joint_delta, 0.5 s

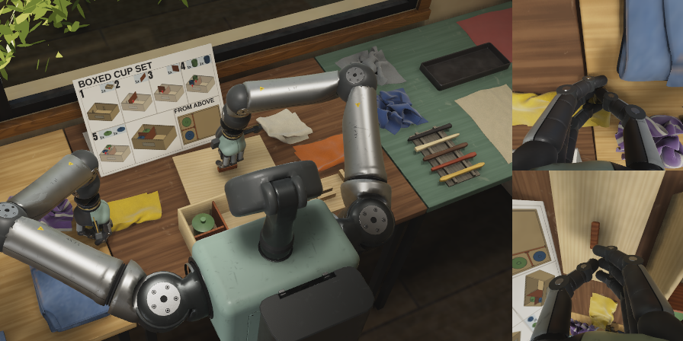R joints 113 27 -114 104 -68 5 -20, 568 -118 105, 21 3 -98, -97 -11 -21, 0, tips 0 -7 145, 23 2 146, 0 8 148, -23 2 146. L joints 112 48 -125 108 -67 8 50, 506 287 33, 1 -1 -100, 12 99 -1, 0, tips 0 7 145, 23 4 144, 0 -10 149, -23 4 145. Torso joints 613. Base. Camera -522 378 1554, 55 -30 -78, -42 -91 5

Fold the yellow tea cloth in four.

Rt500503499i500500500m500497499r500500500 L500500500500500500500524t500515500i500477502m500490498r500476502 B500500500
